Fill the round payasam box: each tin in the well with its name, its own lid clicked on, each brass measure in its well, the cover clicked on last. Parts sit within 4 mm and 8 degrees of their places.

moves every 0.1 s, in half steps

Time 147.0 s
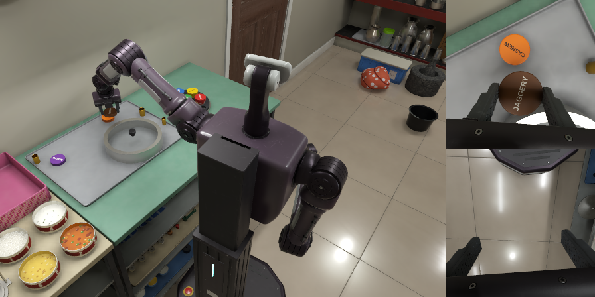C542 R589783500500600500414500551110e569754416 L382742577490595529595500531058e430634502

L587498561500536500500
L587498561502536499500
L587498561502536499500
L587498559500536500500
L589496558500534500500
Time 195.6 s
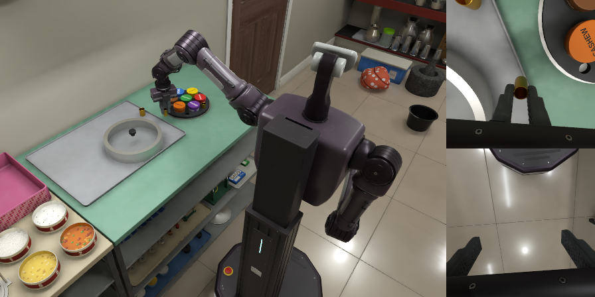C542 R642783512500600500421500561110e613754432 L443743582500600500591500541018e479634524

L559452537500522500500
L569474546500526500500
L572492549500528500500
L568510544500526500500
L557520538502522499500
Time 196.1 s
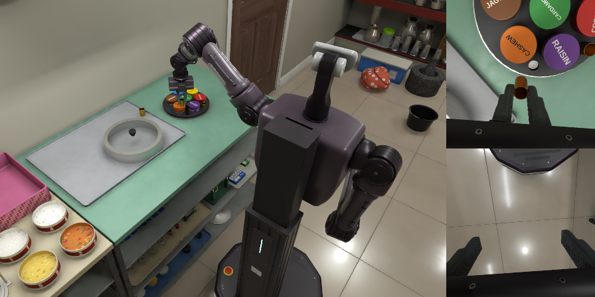C542 R642784512500600500421500561110e613754432 L462740595500600500598501518018e485631530

L536524522502514499500
L519524510500508500500
L507514502
hold
L501498497502500499500
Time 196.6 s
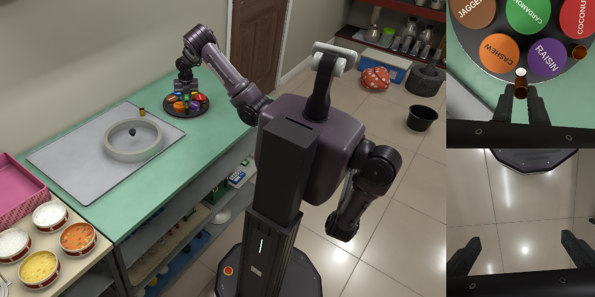C542 R642783512500600500421500561110e613754431 L465745598500600500599500512018e485633533

L501498497
L499500498
L499514496
L500530496
L500538496
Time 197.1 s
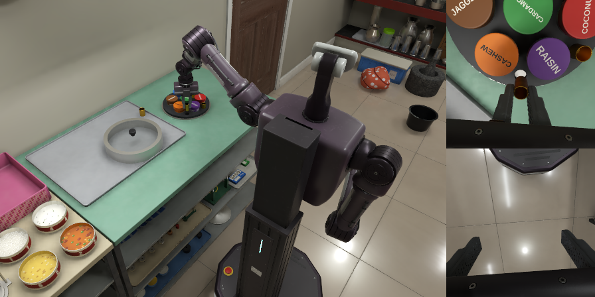C542 R642783512500600500421500561110e613754431 L465749598500600500599500512018e484635534

L499534496
L499526498
L501516497
L501512497
L501510497
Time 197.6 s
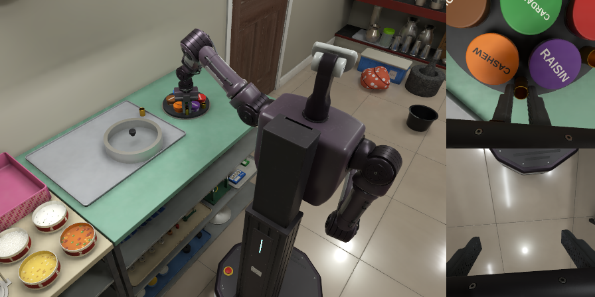C542 R642783512500600500421500561110e613754431 L465756598500600500599500512018e483639537

L501506497
hold
hold
hold
L499502498
L499506498500500500510
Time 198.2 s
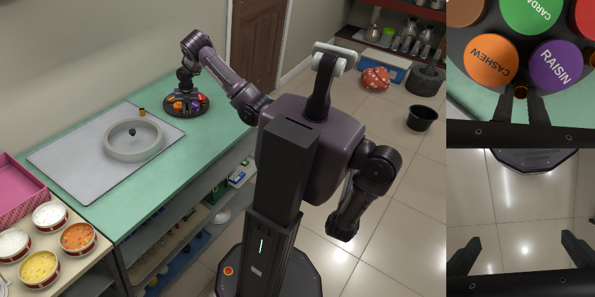C542 R642783512500600500421500561110e613754431 L465757598500600500599500512018e482640537

L501504497500500500505
hold
hold
hold
hold
